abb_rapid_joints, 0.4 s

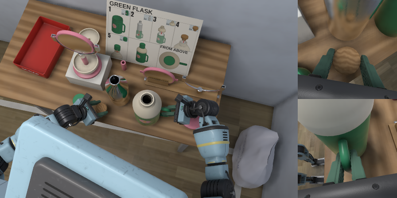R joints 50 22 -36 67 -98 79 -77, 515 -116 853, -6 72 -69, 100 8 0, 14. L joints 31 40 -45 103 -141 50 3, 468 167 811, 49 -41 -77, -65 -76 -1, 50. Torso joints 502. Base. Camera 205 -124 2024, 28 7 -96, 25 -97 0
T_ROB_R: MoveAbsJ [49.8,21.9,-36.0,67.0,-97.8,79.1,-77.4], vmax, fine, tool0;
T_ROB_R: g_MoveTo 13.7;
T_ROB_L: MoveAbsJ [31.1,39.6,-45.4,103.5,-140.9,49.6,3.0], vmax, fine, tool0;
T_ROB_L: g_MoveTo 49.5;
Set_torso [502.3];
Set_base [0.0,0.0,0.0];

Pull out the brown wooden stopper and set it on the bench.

T_ROB_R: MoveAbsJ [49.8,21.8,-36.0,66.9,-97.7,79.1,-77.4], vmax, fine, tool0;
T_ROB_R: g_MoveTo 0.5;
T_ROB_L: MoveAbsJ [30.2,38.3,-46.0,99.9,-141.5,46.6,1.4], vmax, fine, tool0;
T_ROB_L: g_MoveTo 39.5;
Set_base [0.0,0.1,0.0];
